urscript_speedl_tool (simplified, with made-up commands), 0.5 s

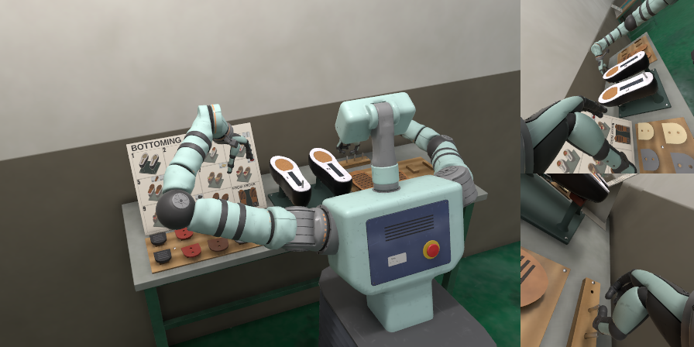R 311 864 1589, 0 100 1, -99 0 13, 7, tips 15 26 90, 15 53 92, 5 36 62. L -84 664 1185, 0 100 0, -58 0 -82, 81, tips 13 10 103, 18 -89 104, 3 -90 105. Base. Camera 913, -2 51 86, 100 4 0

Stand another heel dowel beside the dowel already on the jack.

right: speedl(in_tool([0.000, 0.001, 0.044, 0.00, 0.00, -0.02]), a=5)
right: rq_move(234)
right: set_thumb([0.000, 0.000, 0.000])
right: set_index([0.000, 0.000, 0.000])
right: set_middle([0.000, 0.000, 0.000])
left: speedl(in_tool([0.000, 0.000, 0.000, 0.00, 0.00, 0.00]), a=5)
left: rq_move(0)
left: set_thumb([0.000, 0.000, 0.000])
left: set_index([0.000, 0.000, 0.000])
left: set_middle([0.000, 0.000, 0.000])
set_base([0.000, 0.000, 0.000])
